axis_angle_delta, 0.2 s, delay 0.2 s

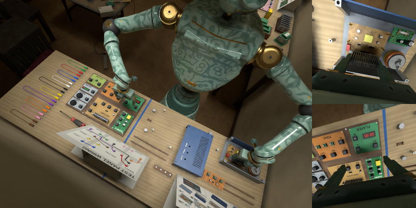R 394 -313 130, 0 1 -100, 0 100 1, 110. L 380 452 78, 1 0 -100, 0 100 0, 71. Base. Camera 767 -8 1034, -43 -13 -89, -46 88 10

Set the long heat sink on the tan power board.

right position: 0.0 0.0 0.0
left position: 0.2 0.0 -0.4; rotation: -0.53 0.73 -0.43 1.1; gripper: 6.1
base: 0.0 0.0 0.0
